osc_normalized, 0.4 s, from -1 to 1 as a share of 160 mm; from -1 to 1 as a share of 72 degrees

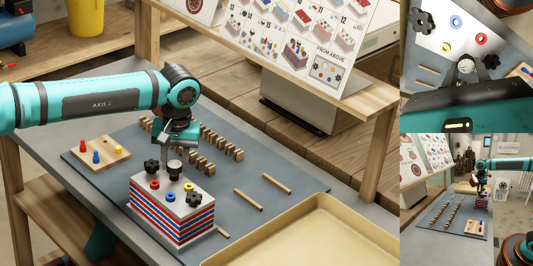R 580 -158 161, 0 1 -100, -64 77 1, 38. Base. Camera -331 -1087 1146, 60 56 -56, 71 -71 5

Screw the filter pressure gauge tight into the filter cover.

[-0.002, 0.002, -0.001, 0.000, 0.000, -0.599, 0.43, 0.000, 0.000, 0.000]
